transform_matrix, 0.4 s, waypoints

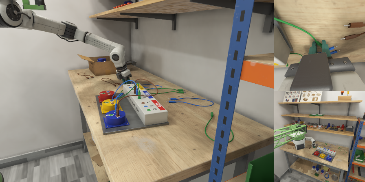R 891 186 16, 31 13 -94, -37 93 1, 21. Base. Camera 633 -934 387, 26 91 -33, 96 -27 -1
matrix: -0.878 -0.366 0.308 0.891 -0.342 0.931 0.129 0.186 -0.333 0.008 -0.943 0.016; gripper: 0.021
base: 0.000 0.000 0.000

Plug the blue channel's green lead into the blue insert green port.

matrix: -0.645 -0.366 0.671 0.885 -0.253 0.931 0.264 0.184 -0.721 0.000 -0.693 0.017
